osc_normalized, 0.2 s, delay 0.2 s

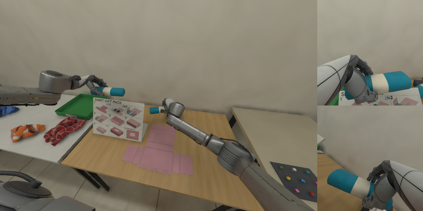R 783 153 186, 31 31 -90, 87 29 40, 49, tips 13 15 134, 25 79 135, 6 82 135, -11 83 131. L 600 502 405, 40 -40 -82, -89 -36 -26, 51, tips 13 -16 134, 25 -80 136, 7 -86 135, -11 -89 131. Base. Head 15 38. Camera 138 25 731, 76 21 -62, 26 -96 0

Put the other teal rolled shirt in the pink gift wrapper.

[0.001, 0.004, -0.001, 0.000, 0.000, 0.000, 0.33, 0.000, 0.000, 0.000, 0.000, 0.000, 0.000, 0.000, 0.000, 0.000, 0.000, 0.000, 0.000, 0.001, 0.004, -0.002, 0.000, 0.000, 0.000, 0.30, 0.000, 0.000, 0.000, 0.000, 0.000, 0.000, 0.000, 0.000, 0.000, 0.000, 0.000, 0.000, -0.066, -0.176, 0.037, 0.000, 0.000]
